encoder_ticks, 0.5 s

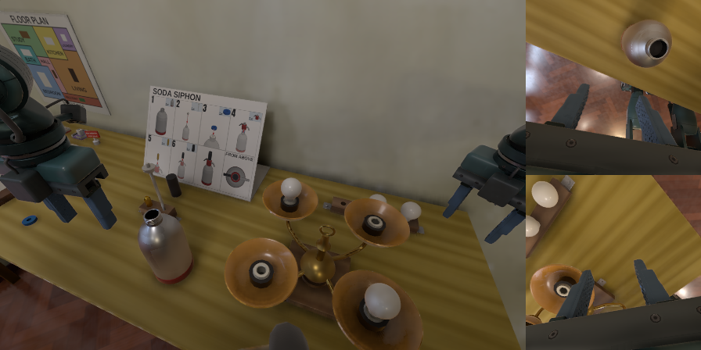R joints 122 68 -117 114 -79 88 93, 401 -321 215, 1 0 -100, -76 -64 -1, 54. L joints 122 76 -106 128 -75 97 -133, 331 302 247, 0 0 -100, -9 -100 0, 62. Torso joints 350. Base. Camera 115 8 528, 77 7 -63, 9 -100 0
3436,2825,721,3345,1152,3052,3103,54,3439,2907,844,3504,1200,3156,537,62,350,0,0,2048

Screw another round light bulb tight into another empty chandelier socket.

3436,2827,721,3346,1151,3051,3103,54,3439,2906,844,3504,1200,3156,538,62,350,0,0,2103
